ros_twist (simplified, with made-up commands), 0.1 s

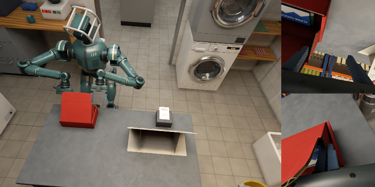R 482 -103 138, 69 1 -72, -9 -99 -10, 2. L 456 151 169, 72 -2 -70, -3 100 -6, 86. Base. Camera 1214 465 1194, -64 -1 -76, -6 100 4

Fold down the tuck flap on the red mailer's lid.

right_twist: {linear: {x: 0.000, y: 0.000, z: 0.000}, angular: {x: 0.00, y: 0.00, z: 0.00}}
right_gripper: {position: 0.000}
left_twist: {linear: {x: 0.010, y: 0.005, z: 0.000}, angular: {x: 0.25, y: -0.45, z: -0.89}}
left_gripper: {position: 0.086}
cmd_vel: {linear: {x: 0.000, y: 0.000}, angular: {z: 0.00}}
